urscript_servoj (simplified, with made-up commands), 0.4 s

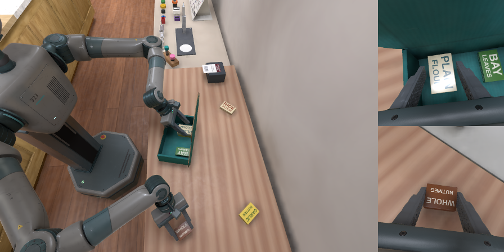R joints 82 43 -90 88 -132 86 95, 771 -406 38, 40 -43 -81, -73 -69 0, 61. L joints 83 24 -88 104 -129 85 81, 704 59 62, 53 0 -85, 0 -100 0, 64. Torso joints 641. Base. Camera 791 -406 878, -7 51 -86, 99 15 0
right: servoj([1.4255, 0.7535, -1.5666, 1.5334, -2.3073, 1.5029, 1.6573])
right: rq_move(133)
left: servoj([1.4408, 0.4225, -1.5360, 1.8212, -2.2491, 1.4885, 1.4145])
left: rq_move(127)
set_torso([0.641])
set_base([0.000, 0.000, 0.0000])

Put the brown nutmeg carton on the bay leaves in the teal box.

right: servoj([1.5073, 0.7550, -1.5690, 1.7666, -2.2690, 1.5986, 1.6196])
right: rq_move(141)
left: servoj([1.5738, 0.4721, -1.4527, 1.8268, -2.0197, 1.5300, 1.1670])
left: rq_move(133)
set_torso([0.642])
set_base([0.000, 0.000, 0.0002])
